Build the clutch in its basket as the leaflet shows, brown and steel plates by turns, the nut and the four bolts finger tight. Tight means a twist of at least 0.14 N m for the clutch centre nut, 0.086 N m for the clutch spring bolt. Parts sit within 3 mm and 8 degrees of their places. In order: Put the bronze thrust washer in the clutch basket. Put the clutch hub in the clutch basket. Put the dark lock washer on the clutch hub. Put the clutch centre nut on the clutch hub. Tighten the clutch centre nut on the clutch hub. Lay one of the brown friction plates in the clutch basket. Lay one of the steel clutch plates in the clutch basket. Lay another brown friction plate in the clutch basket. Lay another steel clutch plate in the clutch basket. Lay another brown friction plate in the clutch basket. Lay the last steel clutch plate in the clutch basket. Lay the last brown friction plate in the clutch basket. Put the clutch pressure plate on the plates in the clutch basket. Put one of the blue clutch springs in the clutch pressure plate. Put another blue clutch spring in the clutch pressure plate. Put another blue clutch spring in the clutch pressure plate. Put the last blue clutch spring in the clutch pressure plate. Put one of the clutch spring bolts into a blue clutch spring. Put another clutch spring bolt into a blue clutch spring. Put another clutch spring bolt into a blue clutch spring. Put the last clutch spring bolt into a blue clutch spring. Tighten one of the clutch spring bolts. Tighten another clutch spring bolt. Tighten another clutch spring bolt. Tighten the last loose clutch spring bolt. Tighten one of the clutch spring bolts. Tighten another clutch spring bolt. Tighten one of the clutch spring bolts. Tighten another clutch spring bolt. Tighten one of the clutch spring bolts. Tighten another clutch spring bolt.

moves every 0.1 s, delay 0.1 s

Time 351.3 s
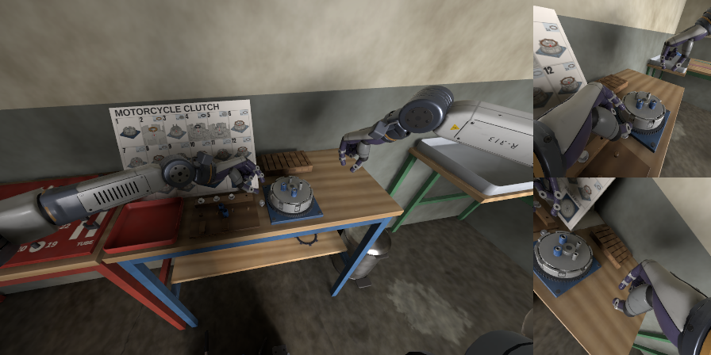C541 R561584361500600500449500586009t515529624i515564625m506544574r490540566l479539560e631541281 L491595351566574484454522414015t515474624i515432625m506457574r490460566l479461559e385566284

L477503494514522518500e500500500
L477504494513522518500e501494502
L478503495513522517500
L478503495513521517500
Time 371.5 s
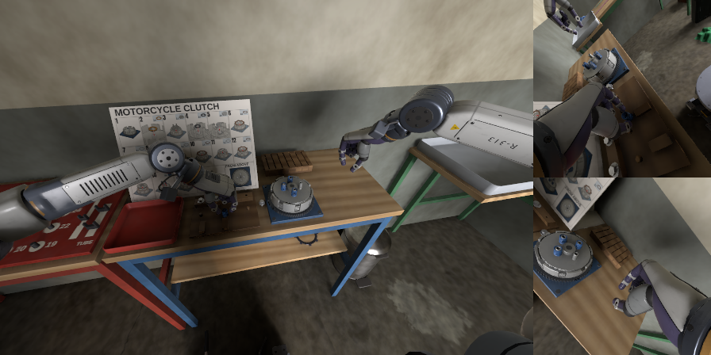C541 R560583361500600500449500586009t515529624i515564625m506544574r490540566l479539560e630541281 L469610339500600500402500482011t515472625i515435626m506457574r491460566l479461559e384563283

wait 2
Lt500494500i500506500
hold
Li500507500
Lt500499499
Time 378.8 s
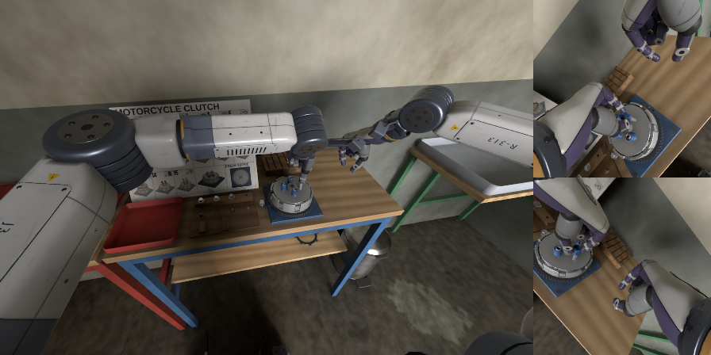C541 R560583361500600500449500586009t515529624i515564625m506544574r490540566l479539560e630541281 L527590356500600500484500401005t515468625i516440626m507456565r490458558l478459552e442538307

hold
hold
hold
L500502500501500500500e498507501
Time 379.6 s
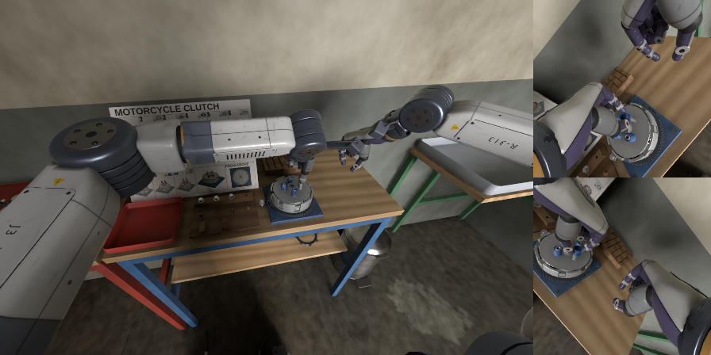C541 R561583361500600500449500586009t515529624i515564625m506544574r490540566l479539560e630541281 L527591356501600502484502401004t515467625i515440626m506456567r490458559l479459554e441541307

L500502500
L500503500
L500504500
L500505499
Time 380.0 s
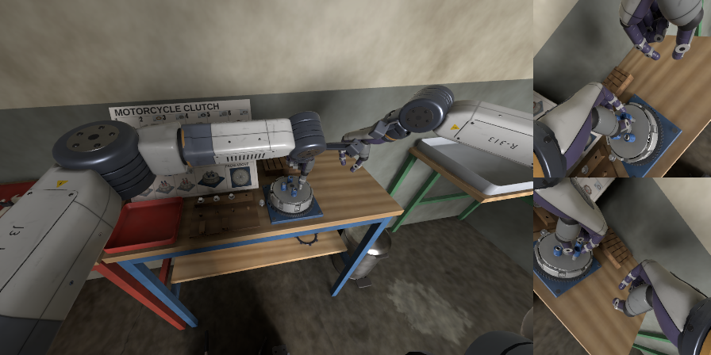C541 R560583361500600500449500586009t515529624i515564625m506544574r490540566l479539560e630541281 L527592356501600502484502401004t515467625i515440626m506456567r490458559l479459554e441543308

L500505499
L500506500
L499506501
L500506500
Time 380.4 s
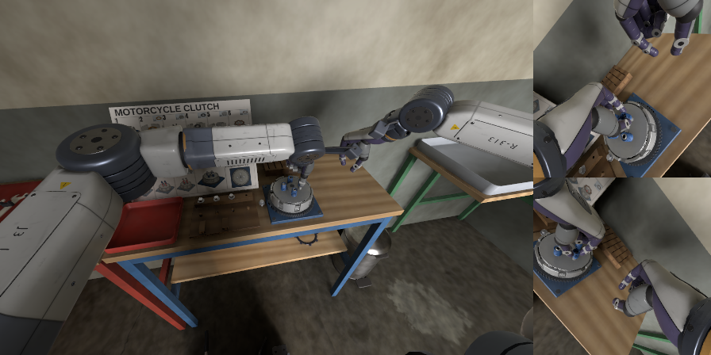C541 R560583361500600500449500586009t515529624i515564625m506544574r490540566l479539560e630541281 L527594356501600502484502401004t515467625i515440626m506456567r490458559l479459554e441544308

L500506500
L500506500
L500504500
hold
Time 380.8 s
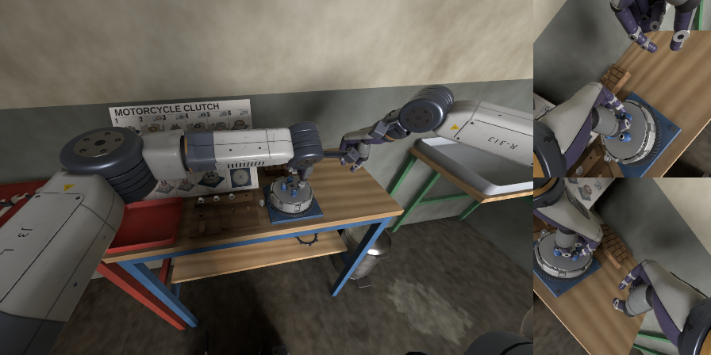C541 R560583361500600500449500586009t515529624i515564625m506544574r490540566l479539560e630541281 L527597356501600502484502401004t515467625i515440626m506456567r490458559l479459554e441546308

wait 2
L500500500t500497499i500503499
Lt500499500i500501500
Lt500502500i500498500
Lt500504500i499496500
Lt500507499i499493499m500500502r500500502l500501501
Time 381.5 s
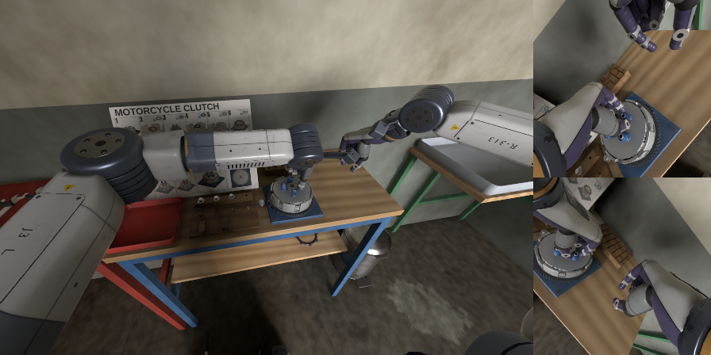C541 R560583361500600500449500586009t515529624i515564625m506544574r490540566l479539560e630541281 L527597356501600502484502401006t515468625i515439626m506456567r490458559l479459554e441546308

Lm500501503l500502503
Lt500503500i500497500m500500505r500499503l500501504
Lm500500505r500500503l500501504
Lt500499500m500500502l500500502
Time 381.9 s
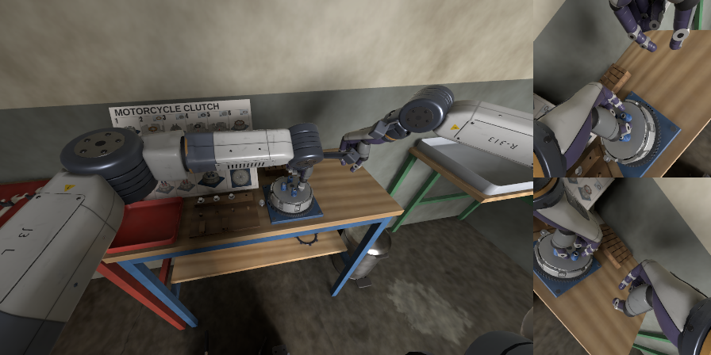C541 R560583361500600500449500586009t515529624i515564625m506544574r490540566l479539560e630541281 L527597356501600502484502401015t515474624i515432626m506457571r490458562l478461557e441546308

Lt500499500m500500502r500500502l500500502
L500499500r500500502
L500498500r500501501
L500496500r500501501
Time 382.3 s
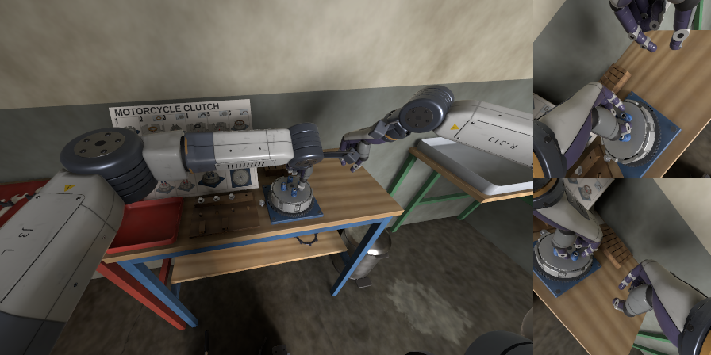C541 R560583361500600500449500586009t515529624i515564625m506544574r490540566l479539560e630541281 L527597356501600502484502401014t515474624i515433626m506457574r490459565l478461559e441545308

L500493500l501500500
L500491500r500501501
L500490500
L500492500
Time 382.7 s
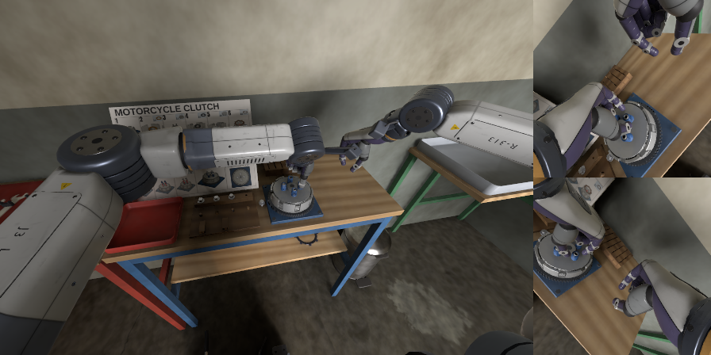C541 R560583361500600500449500586009t515529624i515564625m506544574r490540566l479539560e630541281 L527593356501600502484502401014t515474624i515433626m506457574r490460566l479461560e441544308

L500495500
hold
hold
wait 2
R509497501500505500500 L487500498500494500500t500497500i500505499
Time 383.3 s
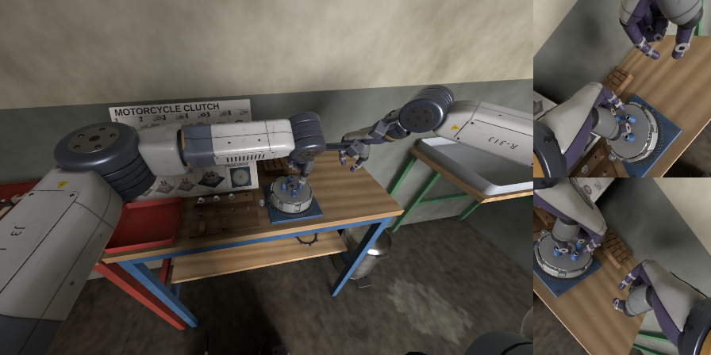C541 R560583361500600500449500586009t515529624i515564625m506544574r490540566l479539560e630541281 L527592356501600502484502401014t515474624i515433626m506457574r490460566l479461560e441543308

R521492502500511500500 L473500495499488500500t501493499i501509498m500499498r500499498l500500498
R535487503500517500500 L467500494499480500500t500498500i500504499m500499500r500499500l500500499
R545483504500523500500 L469500494499475500500t500501500i500498500m500500501l500500501e492492498
R551482505500526500500 L471500494499473501500m500500502r500500501l500500501
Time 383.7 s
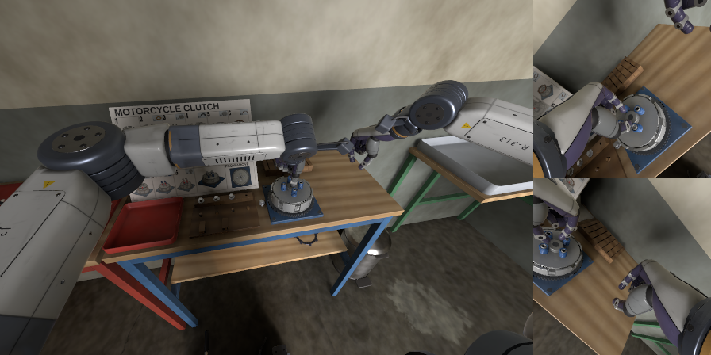C541 R569580362500600500462500592009t515529624i515564625m506544574r490540566l479539560e633543278 L518592354501600502500502400006t516469624i516439624m506456572r490459565l479461558e436543307

R550483505500525500500 L471501495499472501500
R540486504500521500500 L470506495499473501500
R527490503500515499500 L470513495499476501500
R514494502500508499500 L472523495499483501500
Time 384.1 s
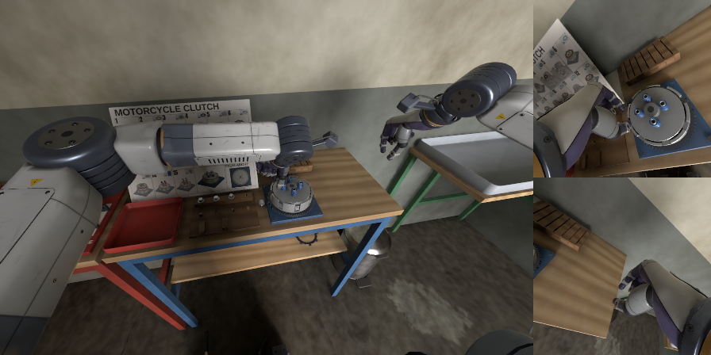C541 R589573364499600500498500600009t515529624i515564625m506544574r490540566l479539560e635546272 L504593352500600501542501409011t515472624i516435625m506456574r490459566l479461559e433542307

L477529495499489500500e488512500
L486526497499494500500
L495517499
R500501500 L500508500
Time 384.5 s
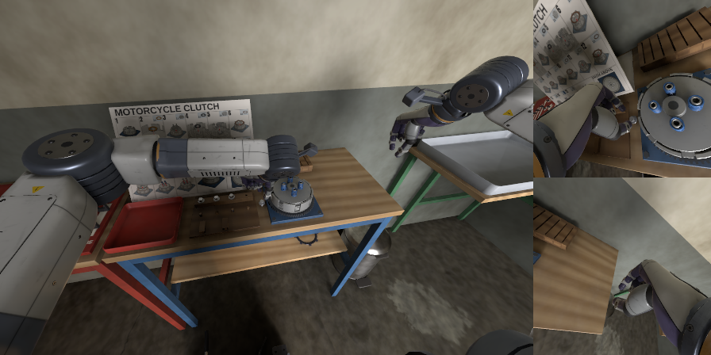C541 R592572364500600500503500600009t515529624i515564625m506544574r490540566l479539560e635546272 L496603350500600500555500416011t515472624i516435625m506456574r490459566l479461559e430546307

hold
hold
hold
hold
L500501500500497500500
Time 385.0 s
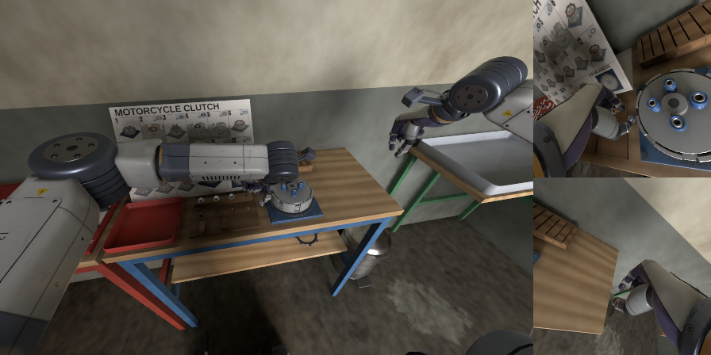C541 R592572364500600500503500600009t515529624i515564625m506544574r490540566l479539560e635546272 L496605350500600500555500416011t515472624i516435625m506456574r490459566l479461559e430547307

L500503500500494500500
L500505500500490500500
L500507500500488500500
L500507500500490500500
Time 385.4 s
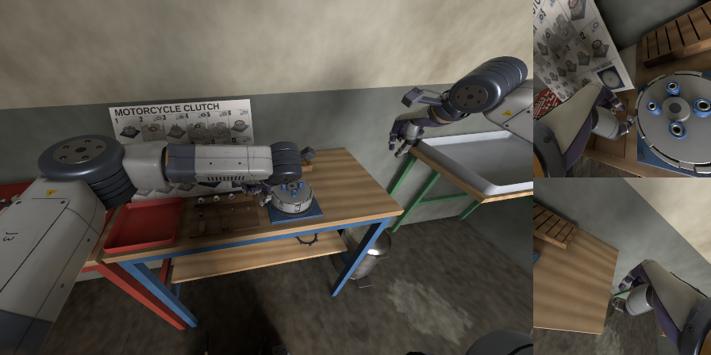C541 R592572364500600500503500600009t515529624i515564625m506544574r490540566l479539560e635546272 L496606350500600500563500423011t515472624i516435625m506456574r490459566l479461559e432548308

L499507500500494500500
L499507499500497500500
L500507500
L500505500
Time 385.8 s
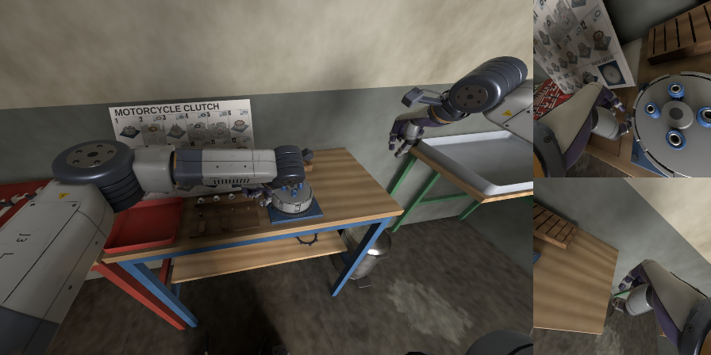C541 R592572364500600500502500600009t515529624i515564625m506544574r490540566l479539560e635546272 L496609350500600500570500428011t515472624i516435625m506456574r490459566l479461559e434551308

L500503500
hold
hold
L500500500
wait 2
Lt500495500i500503500
hold
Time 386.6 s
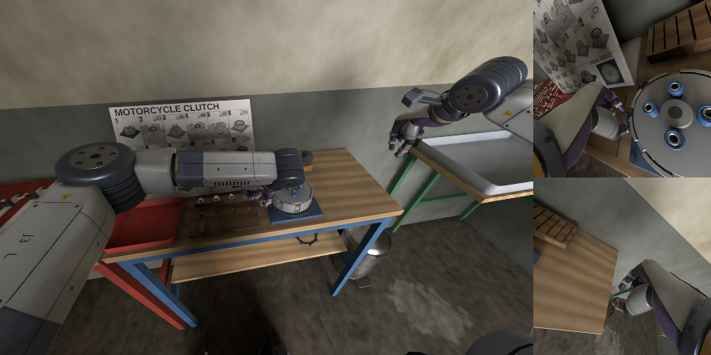C541 R592572364500600500503500600009t515529624i515564625m506544574r490540566l479539560e635546272 L496611350500600500569500428011t515472624i516435625m506456574r490459566l479461559e434552308

Li500503500
Lt500496500i500504500
Lt500496500
Li500504500
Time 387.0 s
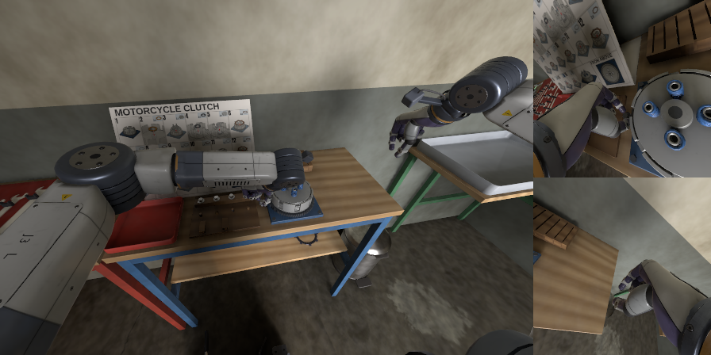C541 R592572364500600500503500600009t515529624i515564625m506544574r490540566l479539560e635546272 L496611350500600500569500428005t515467624i516438625m506456574r490459566l479461559e434552308

Lt500496500i501504500
Lt500498499i500502499
Lt500494498i501506498m500500498r500500498l500500499
Lt501490496i502510496m500500497r500500497l501500497
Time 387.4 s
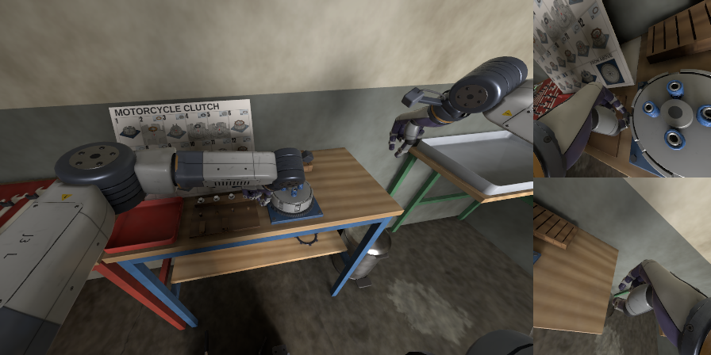C541 R592572364500600500503500600009t515529624i515564625m506544574r490540566l479539560e635546272 L496611350500600500569500428002t515465625i516441626m506456574r490459566l479461559e434552308

Lt501489497
Li502510497m500500497r500500497
Lt501490497i501510497m500500497r500500497l501500498
Lm500500497l500500498
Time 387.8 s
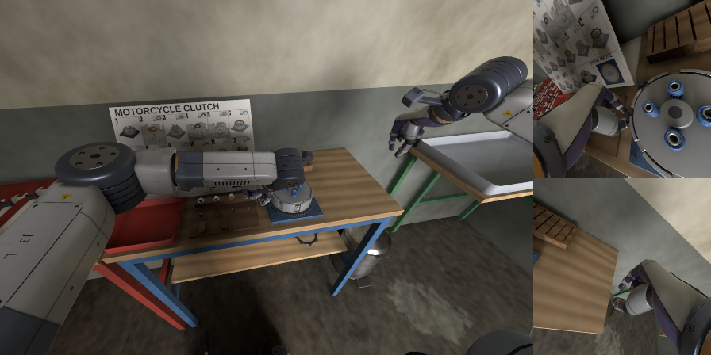C541 R592572364500600500503500600009t515529624i515564625m506544574r490540566l479539560e635546272 L496611350500600500569500428000t515464624i517442625m506456571r490459563l479461557e434552308

Lm500500497r500500497l500500498
Lm500500497l500500498
L500497500m500500497r500500497l500499498
L500494500
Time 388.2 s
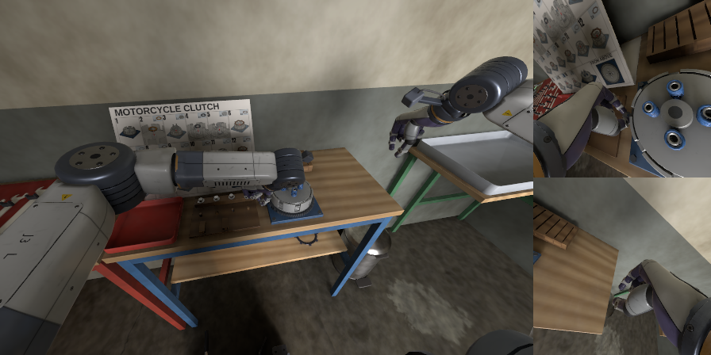C541 R592572364500600500503500600009t515529624i515564625m506544574r490540566l479539560e635546272 L496611350500600500569500428000t515464624i516441625m506456568r490460560l479461554e434552308

L500489500m500500497r499499498l500499498
L501484501
L504476502e504484499
L507467503m500499498r500499499l500499499e508474498
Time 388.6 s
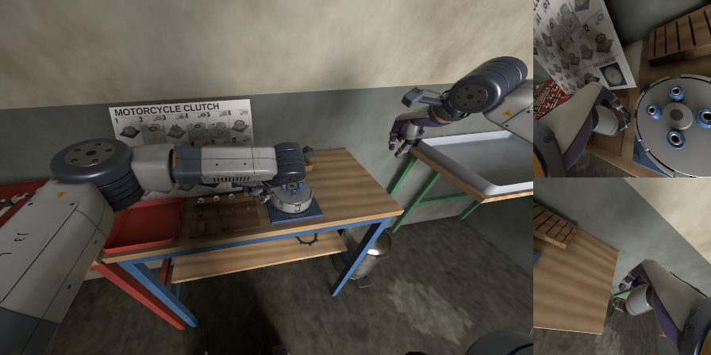C541 R592572364500600500502500600009t515529624i515564625m506544574r490540566l479539560e635546272 L496606350500600500569500428000t515464624i516441625m507456564r490459557l479460552e434550308

L511457505500501501500e512471497
L516454508e517472496
L529467514500504500500r500499499
L540483520500506500500
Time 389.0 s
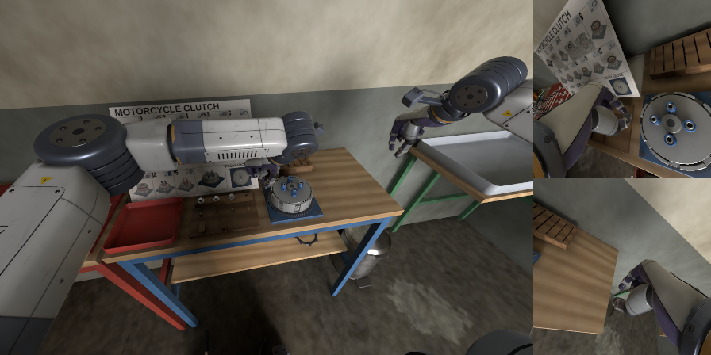C541 R592572364500600500503500600009t515529624i515564625m506544574r490540566l479539560e635546272 L502588353500600500569500427000t515464624i516441625m507455563r490458557l478459551e443537307

L544497522500506500500
L539503520500504500500
L524508512
L508511504501501499500
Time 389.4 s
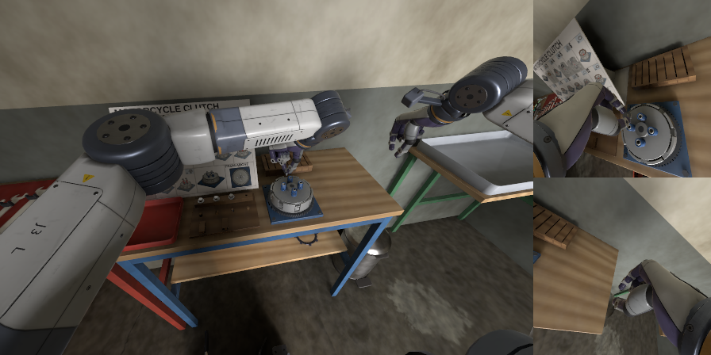C541 R592572364500600500503500600009t515529624i515564625m506544574r490540566l479539560e635546272 L518586361499600499563500422000t515464624i516441625m507455563r490457556l478459551e459539306

hold
hold
L500501500
hold
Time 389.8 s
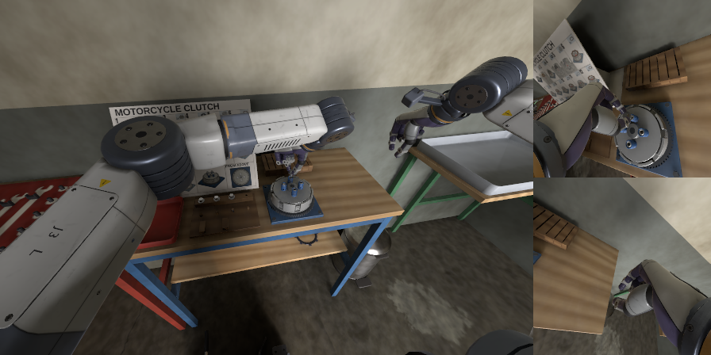C541 R592572364500600500502500600009t515529624i515564625m506544574r490540566l479539560e635546272 L519589362500600500563500422000t515464624i516441625m507455563r490457556l478459551e459540306

hold
hold
hold
L500501500
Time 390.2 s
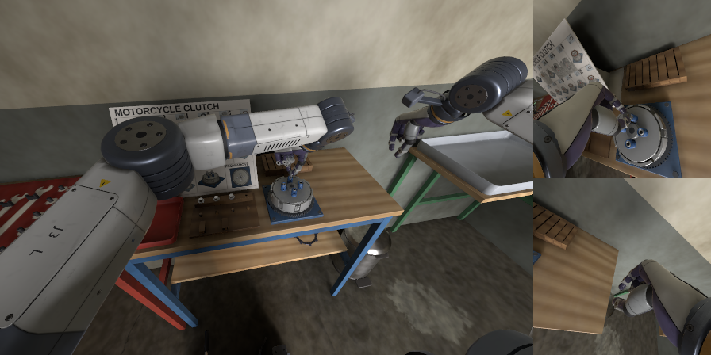C541 R592572364500600500502500600009t515529624i515564625m506544574r490540566l479539560e635546272 L519589362500600500563500422000t515464624i516441625m507455563r490457556l478459551e459540306

L500503500
L500503500
L500502500
L500502500
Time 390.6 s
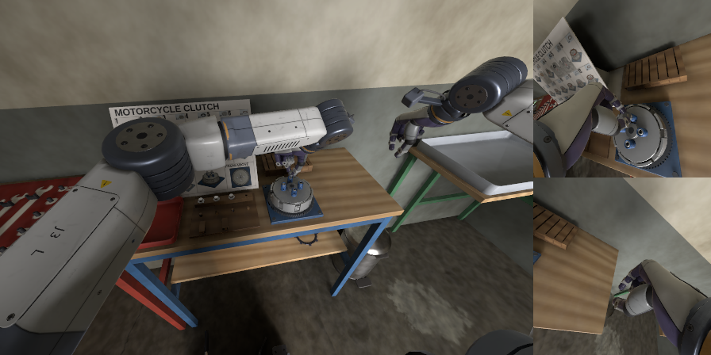C541 R592572364500600500503500600009t515529624i515564625m506544574r490540566l479539560e635546272 L519590362500600500563500422000t515464624i516441625m507455563r490457556l478459551e459541306

L500502499
L500502500
L500500500
hold
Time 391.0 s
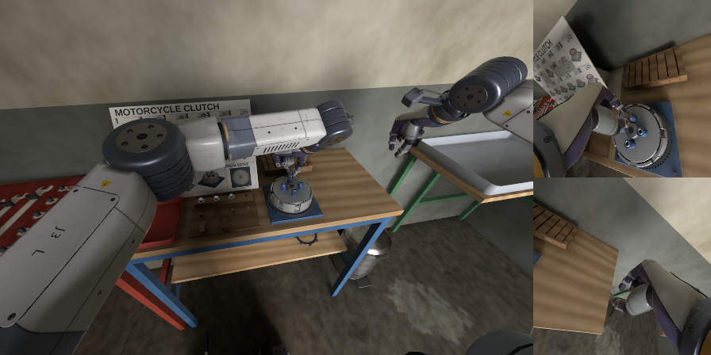C541 R592572364500600500503500600009t515529624i515564625m506544574r490540566l479539560e635546272 L519590362500600500563500422000t515463624i516441625m507455563r490457556l478459551e459541306

hold
hold
hold
hold
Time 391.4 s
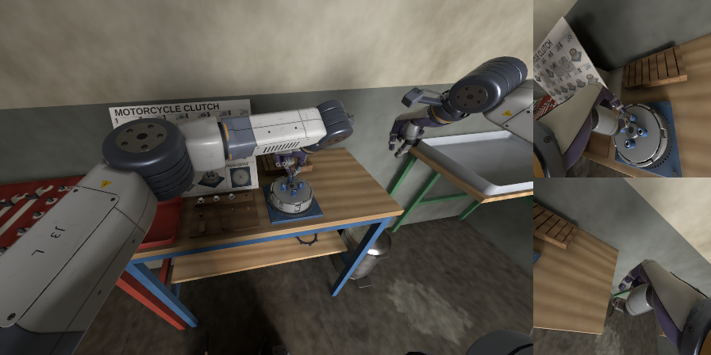C541 R592572364500600500503500600009t515529624i515564625m506544574r490540566l479539560e635546272 L519590362500600500563500422000t515463624i516441625m507455563r490457556l478459551e459541306

L500500500
L499499499
hold
hold
L500501500
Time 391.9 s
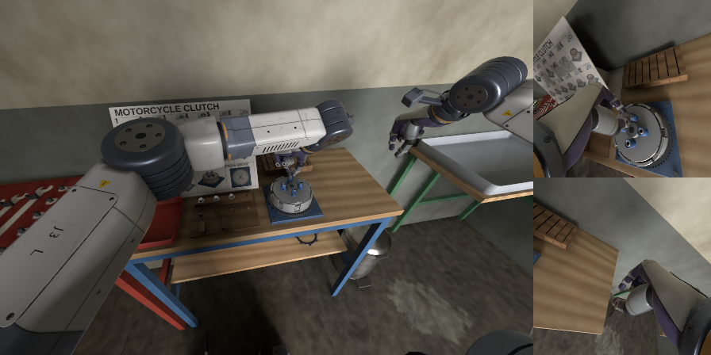C541 R592572364500600500502500600009t515529624i515564625m506544574r490540566l479539560e635546272 L518590361500600500563500422000t515463624i516441625m507455563r490457556l478459551e458541306

hold
L500502500
L500502500
L500500500
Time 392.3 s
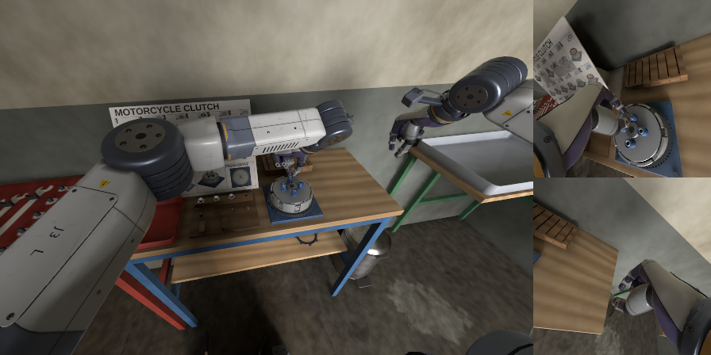C541 R592572364500600500502500600009t515529624i515564625m506544574r490540566l479539560e635546272 L518590361500600500563500422000t515463624i516441625m507455563r490457556l478459551e458541306

hold
hold
Lt502491497
hold
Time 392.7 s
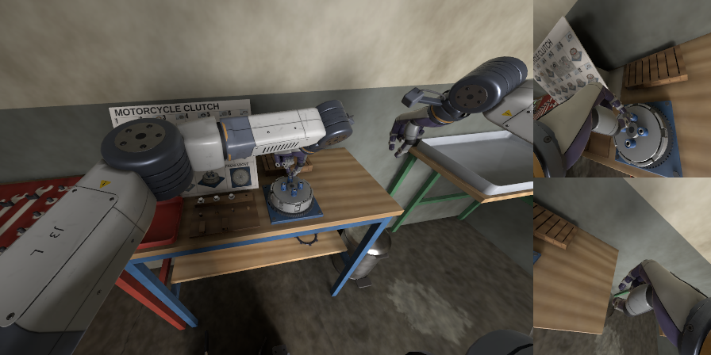C541 R592572364500600500502500600009t515529624i515564625m506544574r490540566l479539560e635546272 L518590361500600500563500422000t515463624i516441625m507455563r490457556l478459551e458541306

hold
hold
hold
L501499500501500500500
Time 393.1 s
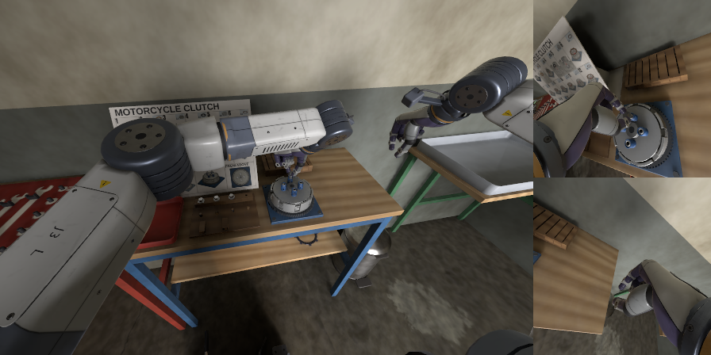C541 R592572364500600500503500600009t515529624i515564625m506544574r490540566l479539560e635546272 L518590361500600500563500422001t516464624i516441625m507455562r490457556l478459551e458541306

L501499501
L502499501
L502500501
L501501501
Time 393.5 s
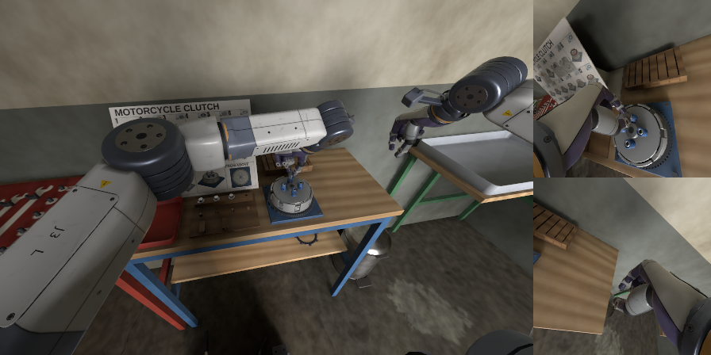C541 R592572364500600500503500600009t515529624i515564625m506544574r490540566l479539560e635546272 L519590362500600501563501422001t516464624i516441625m507455562r490457556l478459551e459541306

L500502501
L500502500
L500500500
hold
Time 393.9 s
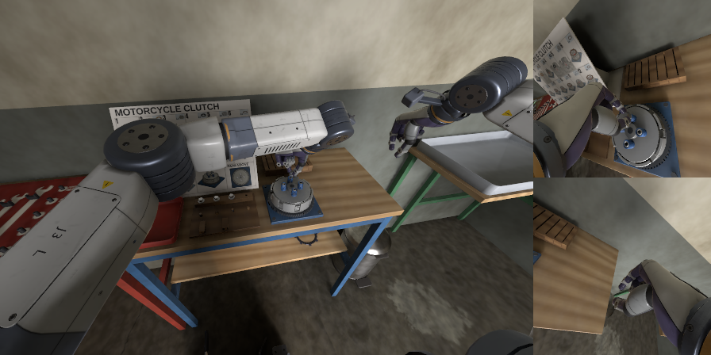C541 R592572364500600500502500600009t515529624i515564625m506544574r490540566l479539560e635546272 L519590362500600501563501422000t516464624i516441625m507455562r490457556l478459551e459541306

hold
hold
hold
hold
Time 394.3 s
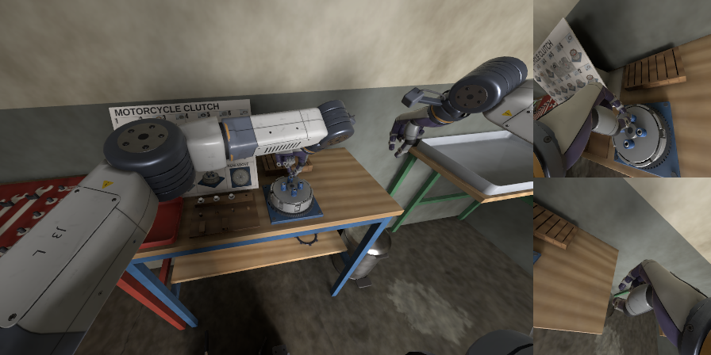C541 R592572364500600500502500600009t515529624i515564625m506544574r490540566l479539560e635546272 L519590362500600501563501422001t516464624i516441625m507455562r490457556l478459551e459541306

hold
hold
L499499500499500500500
L498499500
L497500500
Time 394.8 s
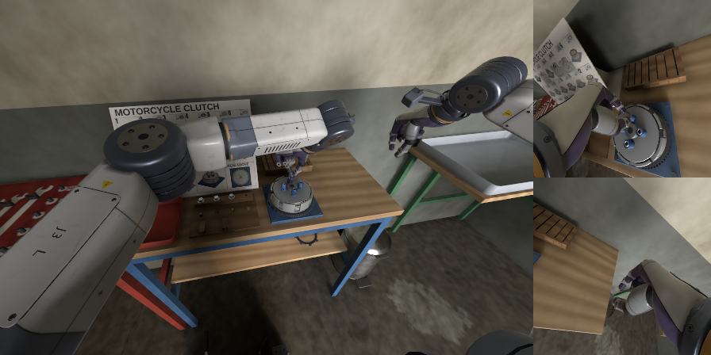C541 R592572364500600500503500600009t515529624i515564625m506544574r490540566l479539560e635546272 L519590362500600500563500422001t516464624i516441625m507455562r490457556l478459551e459541306

L498501500
hold
L500501500
L500502500
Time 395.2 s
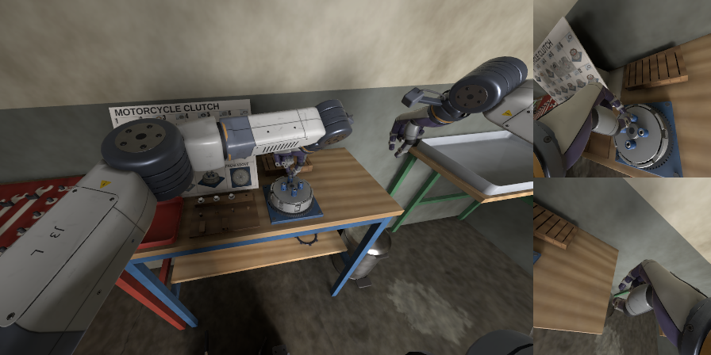C541 R592572364500600500502500600009t515529624i515564625m506544574r490540566l479539560e635546272 L518590362500600500563500422001t516464624i516441625m507455562r490457556l478459551e458541306

L500502500
L500502500
L500503500
L500505500
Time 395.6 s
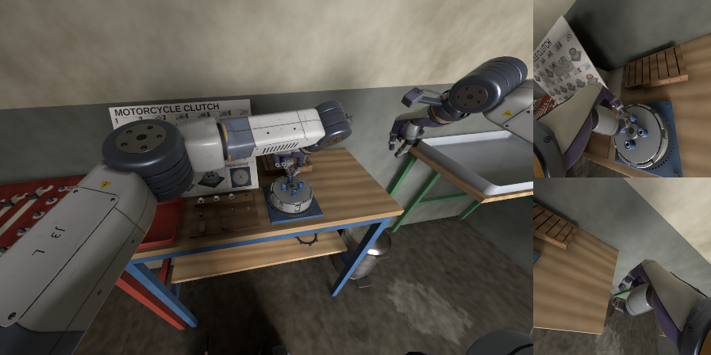C541 R592572364500600500502500600009t515529624i515564625m506544574r490540566l479539560e635546272 L518591362500600500563500422001t516464624i516441625m507455562r490457556l478459551e458542307

L500505500t500491497
L500505500
L500504500
hold
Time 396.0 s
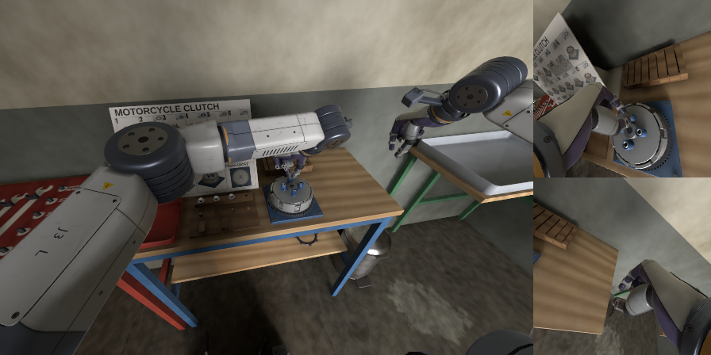C541 R592572364500600500502500600009t515529624i515564625m506544574r490540566l479539560e635546272 L518593362500600500563500422001t516464624i516442625m507455562r490457556l478459551e458543307

L500500500
hold
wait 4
L500500500500513500500
L499500501500527500500
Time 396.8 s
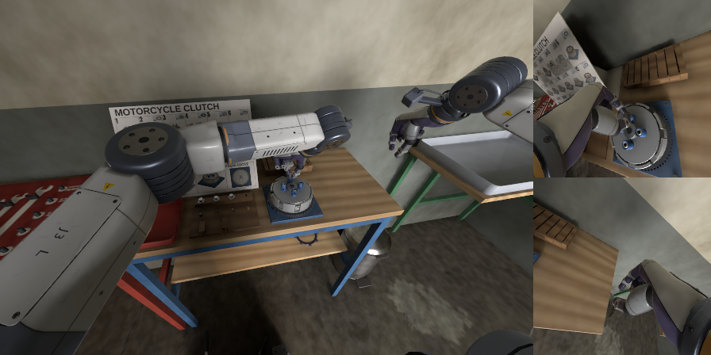C541 R592572364500600500503500600009t515529624i515564625m506544574r490540566l479539560e635546272 L518593362500600500563500422001t516464624i516442625m507455562r490457556l478459551e458543307

L499500501499542500500
L500500501499552500500e452502502
L500500500500557499500
L500500500500557499500
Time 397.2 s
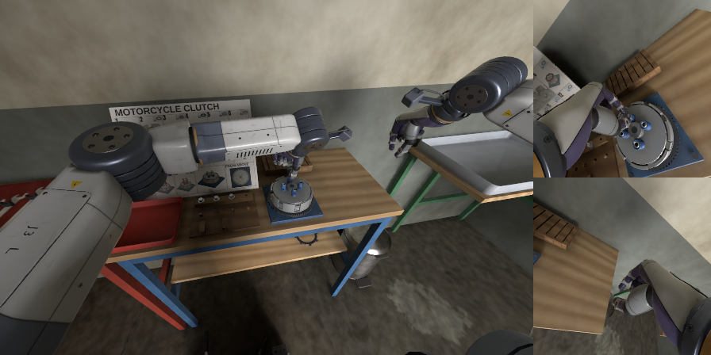C541 R592572364500600500502500600009t515529624i515564625m506544574r490540566l479539560e635546272 L518593362499600499502499400001t516464624i516442625m507455562r490457556l478459551e438544308

L500500500500554499500e466511497
L500500500500550499500
L500500500500547499500
L500500500500545499500
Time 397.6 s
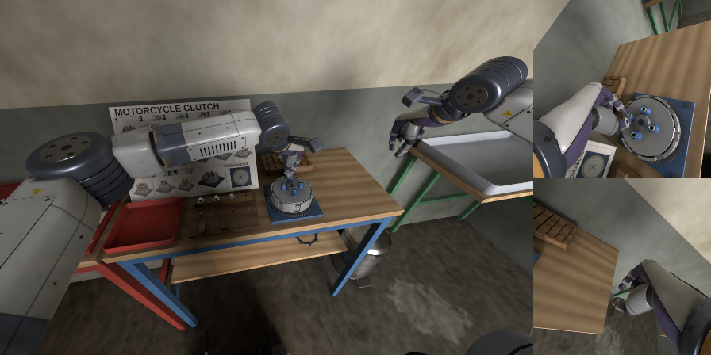C541 R592572364500600500503500600009t515529624i515564625m506544574r490540566l479539560e635546272 L518593362499600499439499421001t516464624i516442625m507455562r490457556l478459551e429548307

L501500500500544499500e509519503
L501500500500541499500e515511503
L501500500500534499500
L501500499500521499500
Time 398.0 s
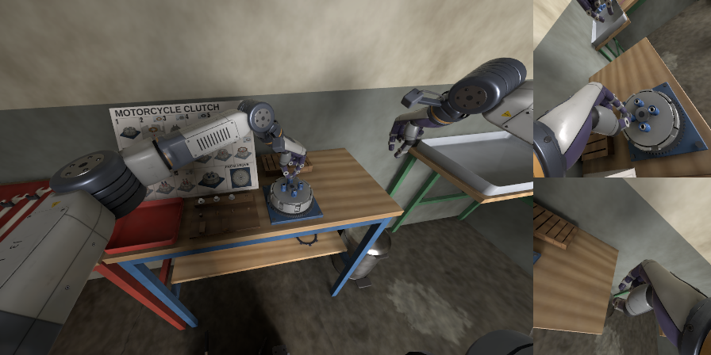C541 R592573364500600500502500600009t515529624i515564625m506544574r490540566l479539560e635547272 L519593362500600500403500478001t516464624i516442625m507455562r490457556l478459551e434556308

L500500499500508500500
Lt499490497
hold
hold
